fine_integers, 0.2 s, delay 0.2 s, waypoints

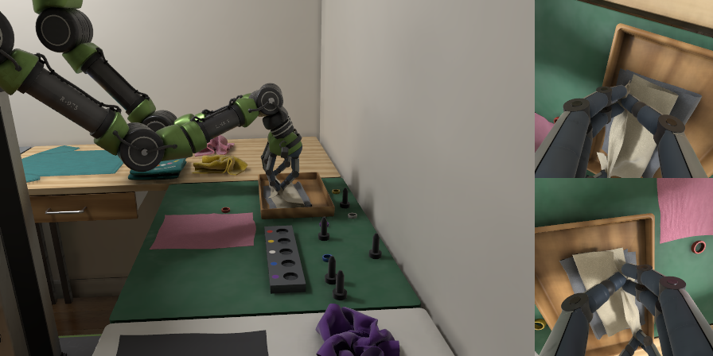R 672 38 74, -15 0 -99, -99 3 15, 0, tips 0 -6 146, 12 6 147, -12 4 148. L 659 187 60, -29 0 -96, 94 20 -28, 0, tips 0 5 147, 12 -5 147, -12 -5 148. Base. Camera 589 -1149 509, 4 94 -33, 100 -5 -2
67173,3801,7398,21158,-21752,-1589,0,0,-629,14635,1151,588,14669,-1151,418,14755,65923,18725,6027,-18377,-22486,2689,0,0,530,14657,1152,-525,14707,-1151,-521,14804,0,0,0

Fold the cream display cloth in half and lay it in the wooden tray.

67784,3809,6570,21147,-21756,-1583,0,0,1011,13812,1152,-500,14150,-1151,-890,14097,66072,18758,5131,-18361,-22476,2681,0,0,-1117,13856,1151,558,14198,-1151,958,14125,4,-38,-1
